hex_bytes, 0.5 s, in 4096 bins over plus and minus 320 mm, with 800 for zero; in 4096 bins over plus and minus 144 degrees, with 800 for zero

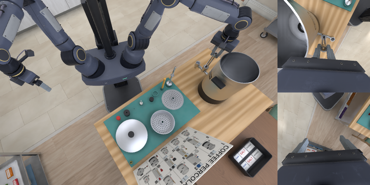R -514 579 304, 0 100 0, 91 0 -41, 110. L 410 623 503, 0 100 0, -74 0 67, 20. Base. Camera 872, -3 91 40, 100 3 0

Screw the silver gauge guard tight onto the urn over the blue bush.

800800800800800800000801802802802800B7DFFF800800800
